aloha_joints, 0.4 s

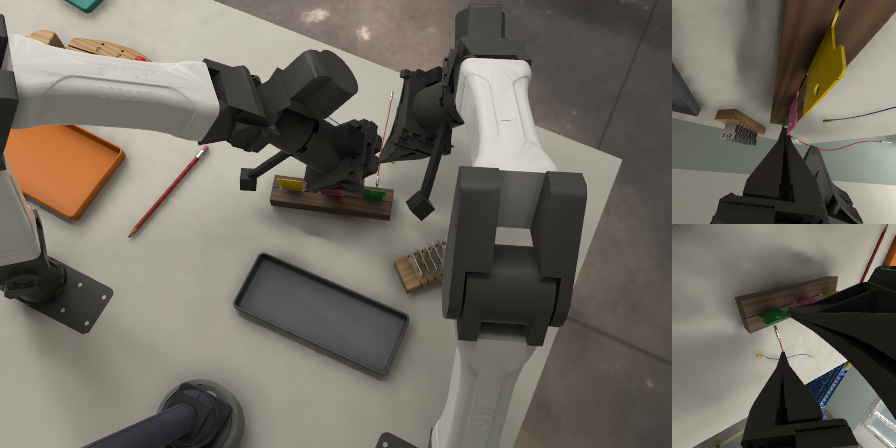R joints 22 32 84 50 55 4, 409 -53 60, -3 60 -80, -36 74 57, 0. L joints 44 16 111 14 72 -22, 354 -35 49, 22 -64 -74, 95 31 1, 0. Camera 22 -205 815, 33 21 -92, 45 -89 -4
[0.769, 0.273, 1.936, 0.249, 1.260, -0.379, 0.00, 0.383, 0.561, 1.458, 0.880, 0.968, 0.077, 0.00]

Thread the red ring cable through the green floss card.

[0.769, 0.273, 1.936, 0.249, 1.260, -0.379, 0.00, 0.383, 0.556, 1.459, 0.867, 0.968, 0.077, 0.00]
